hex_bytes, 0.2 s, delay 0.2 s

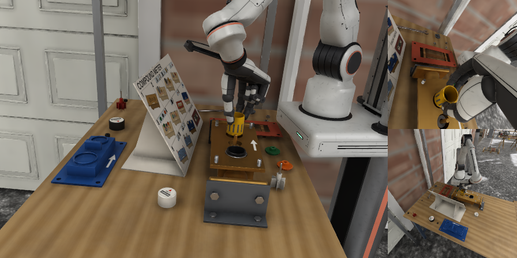R 146 350 923, 2 100 3, 61 -3 79, 40, tips 21 35 176, 34 97 178, 8 96 178, -15 61 79, -31 60 73. Base. Camera 516, 2 40 92, 100 -6 0

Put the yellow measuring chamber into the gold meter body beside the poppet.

7FB7FF819800800800D03800800800800800800800800800800800800800800800800800800
